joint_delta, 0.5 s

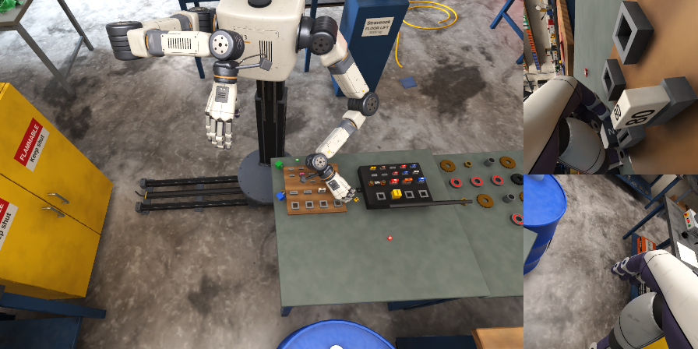R joints 113 18 -85 100 -103 93 -98, 521 19 1380, 0 0 -100, 100 0 0, 96, tips 15 -12 123, 21 106 124, 4 106 125, -13 107 122, -28 104 102. L joints 1 40 -32 99 -20 -92 46, 403 442 897, -30 63 -71, -90 -43 0, 14, tips 15 -26 124, 15 -65 125, 7 -44 73, -10 -40 65, -21 -39 58. Torso joints 893. Base. Camera 1008 240 2019, -48 -14 -86, -22 98 -4

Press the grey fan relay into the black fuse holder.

L499512513537511473482486t500495499i501505499m500500494r500500495l501500496 B500500500
